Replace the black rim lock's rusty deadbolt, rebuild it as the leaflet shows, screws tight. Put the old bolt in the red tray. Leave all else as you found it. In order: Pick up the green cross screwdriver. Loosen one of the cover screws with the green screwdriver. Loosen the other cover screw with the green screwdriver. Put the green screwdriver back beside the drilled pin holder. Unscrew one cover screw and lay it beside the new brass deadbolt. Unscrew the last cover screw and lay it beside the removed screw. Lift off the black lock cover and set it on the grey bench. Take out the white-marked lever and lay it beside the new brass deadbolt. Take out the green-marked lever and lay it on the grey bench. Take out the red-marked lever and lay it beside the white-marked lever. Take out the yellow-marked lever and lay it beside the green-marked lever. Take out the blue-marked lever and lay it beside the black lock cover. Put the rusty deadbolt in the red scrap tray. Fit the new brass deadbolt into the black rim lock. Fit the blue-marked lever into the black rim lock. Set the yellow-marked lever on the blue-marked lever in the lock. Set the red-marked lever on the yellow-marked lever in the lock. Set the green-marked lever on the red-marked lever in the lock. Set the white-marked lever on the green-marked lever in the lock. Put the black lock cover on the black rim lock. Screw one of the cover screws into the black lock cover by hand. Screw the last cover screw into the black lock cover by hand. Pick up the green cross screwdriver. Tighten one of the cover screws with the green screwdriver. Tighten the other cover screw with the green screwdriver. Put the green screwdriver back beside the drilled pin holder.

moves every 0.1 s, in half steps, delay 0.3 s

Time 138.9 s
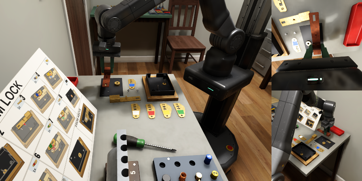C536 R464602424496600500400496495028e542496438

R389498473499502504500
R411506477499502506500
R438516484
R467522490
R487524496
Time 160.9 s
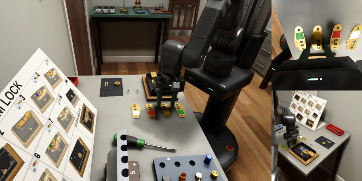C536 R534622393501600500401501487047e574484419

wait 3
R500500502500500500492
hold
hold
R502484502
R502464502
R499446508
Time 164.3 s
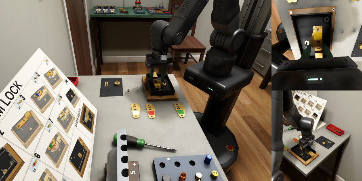C536 R527614430501600500401501487042e573476441

R500500500
hold
hold
hold
R500498500500500500500
hold
hold
hold
R502498500500500500500
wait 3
R502500500500500500510
R502500500500500500506
hold
hold
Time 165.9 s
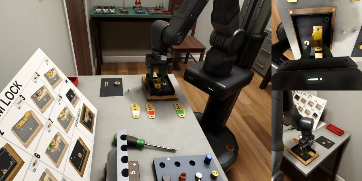C536 R527614430501600501401501486042e573476440

R500498500
R500484500
R502468500498502500500
R499454492
R495450481500500500496
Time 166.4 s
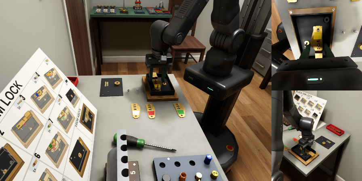C536 R527613430501600501401501486048e574476441

R489464454
R482484424
R474496398500500502500
R472500386
R475510392
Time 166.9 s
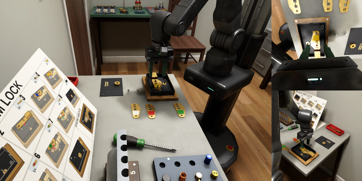C536 R525604420501600500401501487044e579474441

R479522407
R484538437
R492550462
R497550483
R499540496
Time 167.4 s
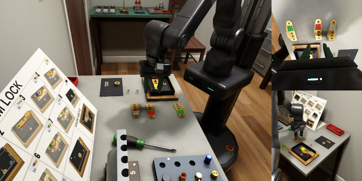C536 R518609394501600500401501487044e572482426

R502522502
R502506502
hold
hold
R502508502500500500496
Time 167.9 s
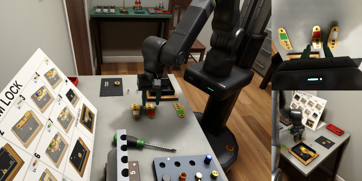C536 R518617391500600500401500487044e568487420

R502516502
R502520502500500502500
R501518504
hold
R502502502
R502500500500500500487
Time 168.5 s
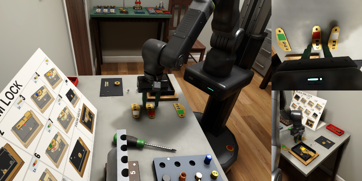C536 R518621391500600500401500487040e566488418

hold
hold
R500498502
R500498502500500500492
hold
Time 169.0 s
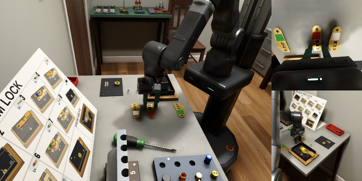C536 R518622391500600500401500487034e566489418

hold
R502482500
R502464502
R503446509
R505436517
R507438530
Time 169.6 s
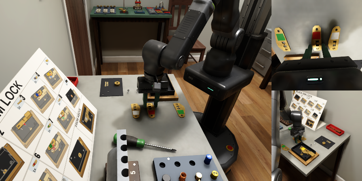C536 R518618392500600500401500487034e568487420

R511448546
R516464574
R523478595
R524490609
R524498609
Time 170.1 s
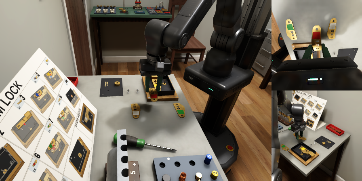C536 R520604402500600500401500487034e576478433

R521506593
R517512568502498500500
R510520538
R506526515
R501518504
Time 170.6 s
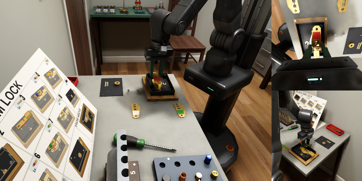C536 R526604428500600500401500486034e580472445

hold
hold
R502500500
hold
hold
R502510500498500500500
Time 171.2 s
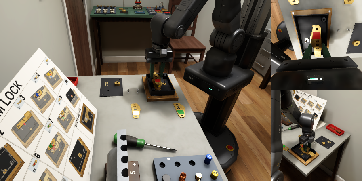C536 R526608430500600500401500486034e577474444

R502520500
R500526500
R502524500
R502514500
hold
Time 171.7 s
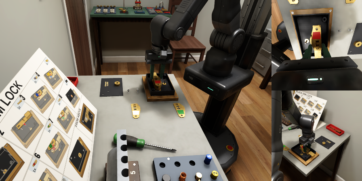C536 R526611430500600500401500486034e574475442

hold
R502498500500500500510
R502498500500500500506
hold
hold
R500490502
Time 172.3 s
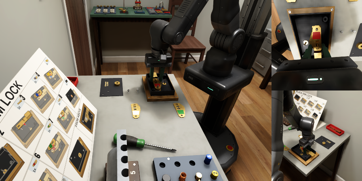C536 R526614430500600500401500486034e573476441

R500474502
R505458495
R513448484
R524458464500500500510
R539478438
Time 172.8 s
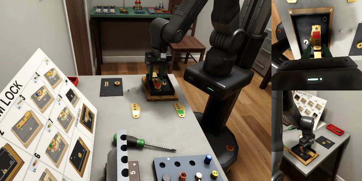C536 R526610430500600500401500486040e577474444

R553494414
R563498399
R563506399
R557518412
R544532432
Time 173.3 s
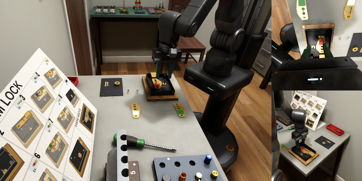C536 R536603414500600500401500486050e587472440

R528548456
R514554478
R505548493
R502532498
hold
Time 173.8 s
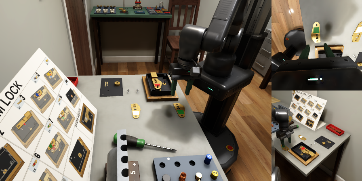C536 R548612395500600500401500486050e587476426

R502502502
R502498502500502500500
hold
hold
R500500502
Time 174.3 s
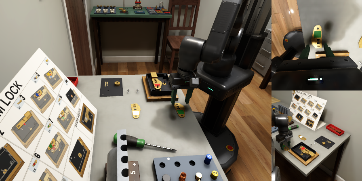C536 R548617394500600500401500486050e585478423

hold
hold
R500500502
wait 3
R502506502500498500496
R502516502
R500520500
R500518500
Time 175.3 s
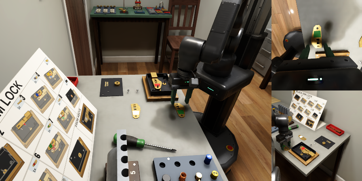C536 R548618395500600500401500487050e584479422

hold
R502502502
R502500502500500500487
hold
hold
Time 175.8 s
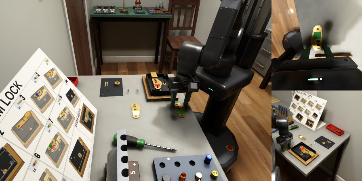C536 R548622394500600500401500486046e583481419

hold
R500498500500500500492
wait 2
R502500502
hold
R502496502
R500482502
R500464502
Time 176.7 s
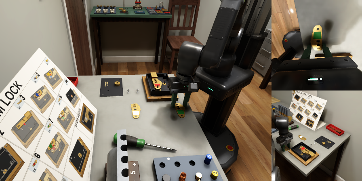C536 R548622394500600500401500486040e583481419

R497444508
R493434517
R485438530
R474450544
R461466566
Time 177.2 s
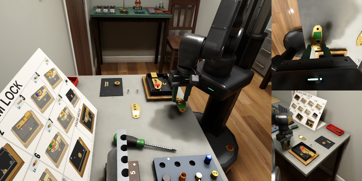C536 R547611396500600500401500486040e587475428

R449480589
R442492602
R442498602
R451506585
R463512565
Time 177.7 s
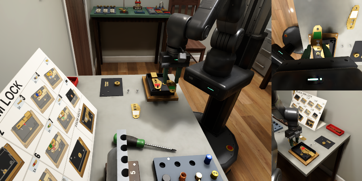C536 R536603415500600499401500486040e586471442

R480522537
R491528515
R499520504
hold
hold
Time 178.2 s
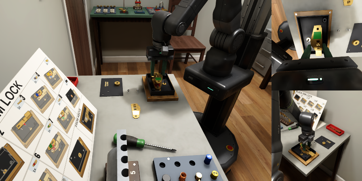C536 R527607430500600500401500486040e578473444

hold
hold
hold
R502498498
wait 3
R500508502
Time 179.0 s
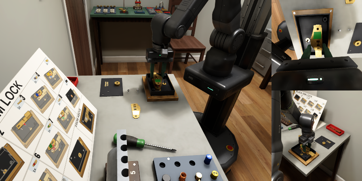C536 R527608430500600500401500486040e578473444

R500518502
R500522502
R502520500
R502512500
hold
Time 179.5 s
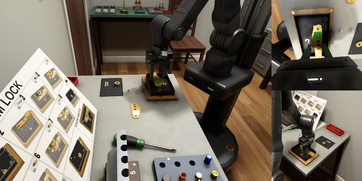C536 R527611430500600500401500486040e575475442

hold
R502500500498500500510
R502500500498500500506
R502498502500500500500
hold
R500496500
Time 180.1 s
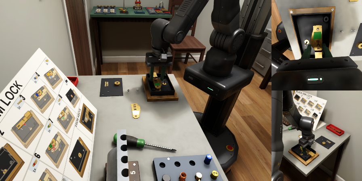C536 R527613430500600499401500486041e574475442

R500486500
R500470498
R497458493
R489456482
R476470460
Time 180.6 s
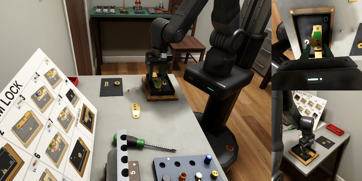C536 R527611430500600500401500486046e576474443

R464486439
R450496421
R442498409
R441500405
R442504407
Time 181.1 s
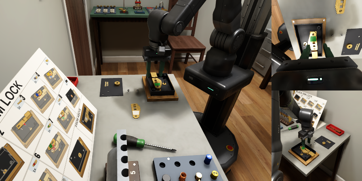C536 R520603420500600500401500486046e576475440

R452516423
R465530441500502502500
R478542464
R487550480
R495546491
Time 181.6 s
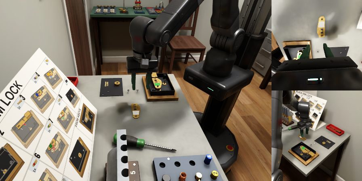C536 R505606396501600500401501486046e565485426

R499534496
R502516500
R502504502
hold
hold
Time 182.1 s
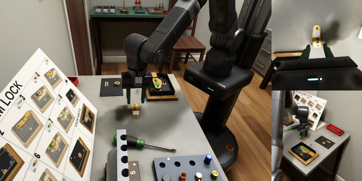C536 R503617391500600500401500487046e560491420

hold
R502508500500500500496
R502516500
R502520500
R502516500
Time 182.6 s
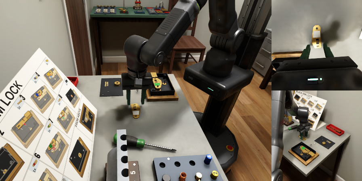C536 R503618391500600500401500487046e559492420

R502510500
hold
hold
R500498502498500500487
hold
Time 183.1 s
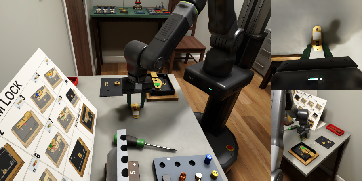C536 R503622391500600500401500487042e558494418

hold
hold
hold
hold
hold
hold
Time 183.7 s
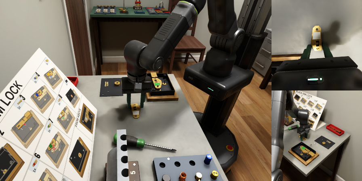C536 R503622391500600499401500487042e558494419

hold
R502498500500500500492
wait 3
R502484502
R502468502
R503450507
R506440511
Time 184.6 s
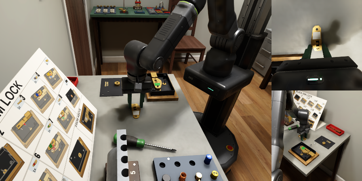C536 R503621391500600499401500487036e558493419

R515440521
R521448532
R532460550
R543472568
R553484584
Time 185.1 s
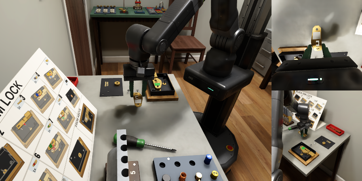C536 R505607396500600499401500487036e566484427

R558494593
R559498595
R556500588
R545506570500498498500
R530514550
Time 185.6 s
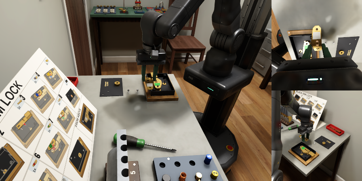C536 R519603418500600499401500487036e577475441

R516522525
R509526510
R504516503
hold
hold
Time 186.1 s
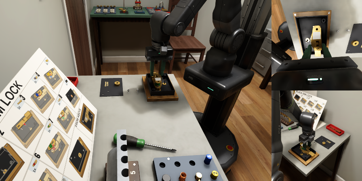C536 R527608430501600499401501486036e578473444

R500506502500502502500
R500516502
R500520500
R500516500
R502508500
hold
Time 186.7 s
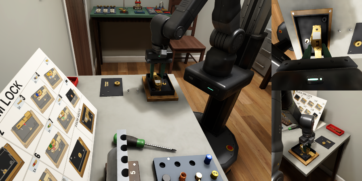C536 R526611430500600499401500487036e575475443

hold
R502500500500500500510
R500500500500500500506
hold
hold
hold
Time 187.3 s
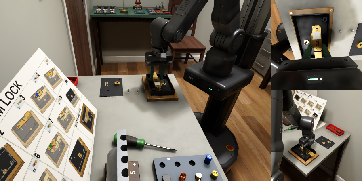C536 R526612430500600499401500487036e574475442

hold
R502490500
R502474500
R494460501
R482450501
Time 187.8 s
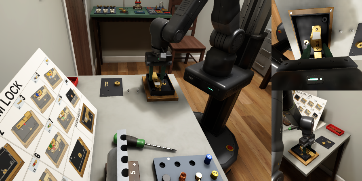C536 R526612430500600499401500487042e575475442

R457456501500502500494
R429474500
R403492500502502500500
R387500499502502500500
R382500501
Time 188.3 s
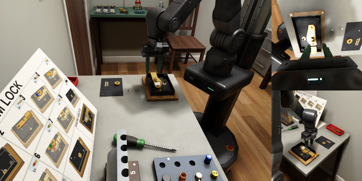C536 R517601430500600499401500488042e576474446

R386500501500502502500
R405508500500504502500
R431522501
R460532499
R484534499
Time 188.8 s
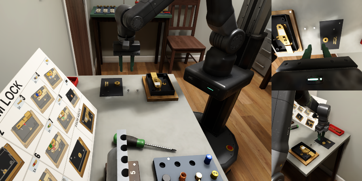C536 R487602430500600500400500490036e557484443

R498526500
hold
R502500500
hold
hold
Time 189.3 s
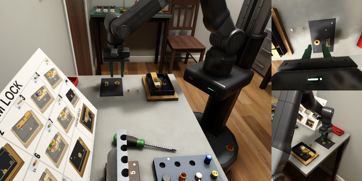C536 R481609430500600500400500490036e550489441

R502510500
R502522500
R500536500
R500544500500498500500
R502540500
R502526500
